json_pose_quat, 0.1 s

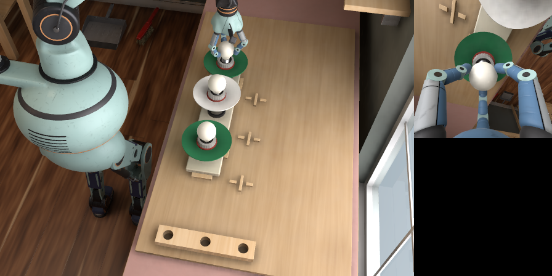R 182 -423 147, 1 0 -100, 13 99 0, 48, tips 0 -32 146, 28 16 146, -28 16 146. Base. Camera -900 -620 1187, 57 14 -81, 23 -97 -1
{"arm": {"position": [0.182, -0.423, 0.147], "rotation": [0.003, 0.065, 0.998, -0.001], "gripper": 0.048, "thumb": [0.000, -0.032, 0.146], "index": [0.028, 0.016, 0.146], "middle": [-0.028, 0.016, 0.146]}, "base": [0.000, 0.000, 0.000]}

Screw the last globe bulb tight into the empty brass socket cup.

{"arm": {"position": [0.181, -0.422, 0.146], "rotation": [0.003, 0.288, 0.958, -0.002], "gripper": 0.033, "thumb": [0.000, -0.012, 0.139], "index": [0.003, 0.003, 0.134], "middle": [-0.002, 0.002, 0.134]}}
